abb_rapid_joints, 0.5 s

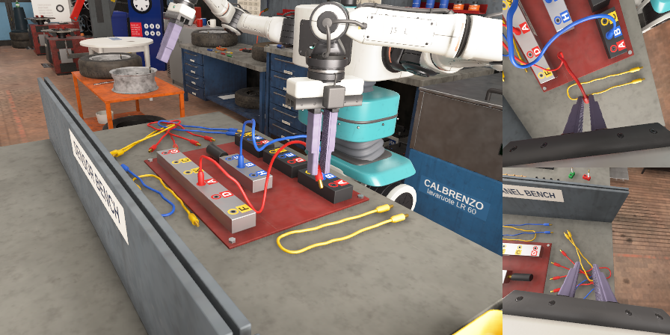R joints 100 85 -69 117 89 -97 36, 433 -416 1137, 45 -4 -89, -8 -100 0, 30. L joints 112 64 -101 114 100 -95 -56, 410 308 1031, 2 3 -100, -97 25 -2, 14. Torso joints 385. Base. Camera 896 838 1342, -49 -77 -41, -85 53 1
T_ROB_R: MoveAbsJ [100.4,84.8,-68.6,117.1,89.3,-96.5,36.3], vmax, fine, tool0;
T_ROB_R: g_MoveTo 30.1;
T_ROB_L: MoveAbsJ [112.0,64.5,-100.9,113.5,100.0,-94.8,-55.9], vmax, fine, tool0;
T_ROB_L: g_MoveTo 13.5;
Set_torso [384.5];
Set_base [0.0,0.0,0.0];

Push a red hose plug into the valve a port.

T_ROB_R: MoveAbsJ [100.5,84.8,-68.6,117.1,89.2,-96.5,36.3], vmax, fine, tool0;
T_ROB_L: MoveAbsJ [108.1,93.8,-95.8,131.6,118.3,-82.3,-50.9], vmax, fine, tool0;
T_ROB_L: g_MoveTo 0.0;
Set_base [-0.1,0.0,0.0];
